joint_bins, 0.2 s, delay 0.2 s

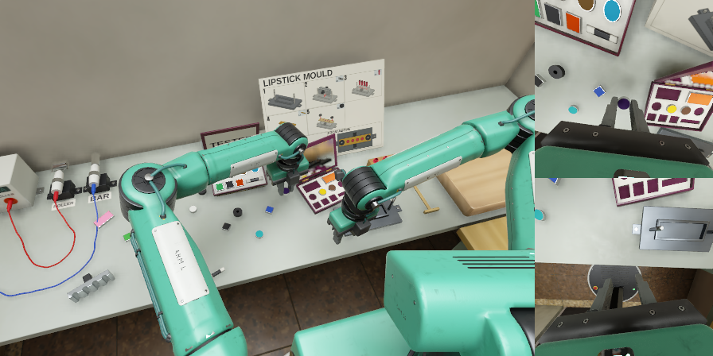R joints 106 31 -103 129 -82 78 -97, 398 -75 114, 0 0 -100, 23 -97 0, 42. L joints 100 17 -107 89 -80 77 -101, 604 25 71, -1 1 -100, 18 -98 -1, 23. Torso joints 597. Base. Camera 56 218 886, 59 -15 -80, -25 -97 0

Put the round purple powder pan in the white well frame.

128 128 128 128 128 128 128 97 123 114 128 117 126 126 136 46 128 128 128 128
